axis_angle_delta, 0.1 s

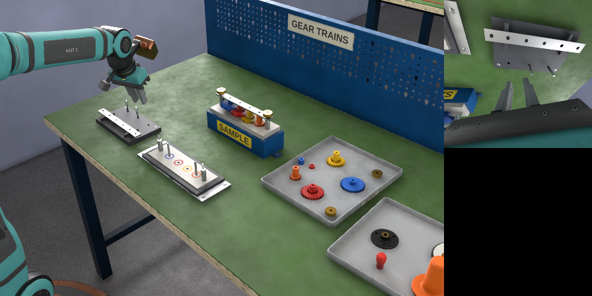R 651 -31 105, 32 -2 -95, 5 100 -1, 22. Camera -459 -861 834, 74 37 -56, 42 -91 -5

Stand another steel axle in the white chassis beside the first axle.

position: 2.1 3.2 -2.3; rotation: 0.19 0.05 0.98 2.6
